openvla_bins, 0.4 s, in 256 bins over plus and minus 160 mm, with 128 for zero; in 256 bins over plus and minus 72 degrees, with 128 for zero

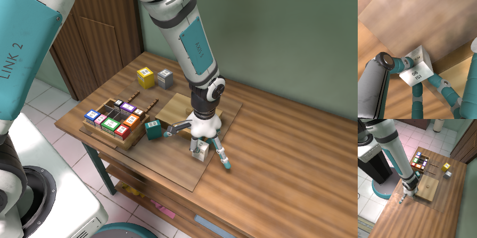R 73 81 739, 2 67 75, 53 -64 56, 34, tips 0 -24 147, 112 -36 130, 15 20 147, -15 21 147, -108 -35 133. Base. Camera 685, -1 -67 -75

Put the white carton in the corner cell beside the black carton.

128 128 129 128 128 128 26 128 132 125 125 129 131 126 125 126 130 125 126 131 128 131 128 128 128
